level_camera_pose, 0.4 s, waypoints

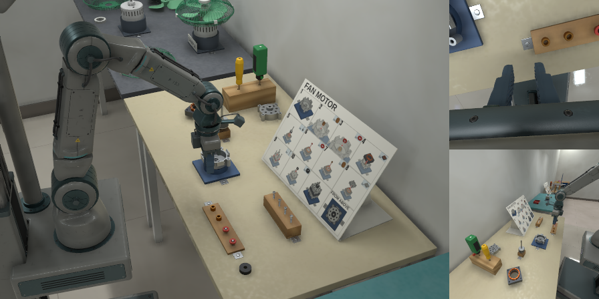R -53 972 1254, 0 100 0, 23 0 -97, 25. Base. Camera 1112, -1 59 81, 100 1 0
R487743564500600500523500403025 B500500500

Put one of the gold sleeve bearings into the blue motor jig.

R490766553500600500523500403025
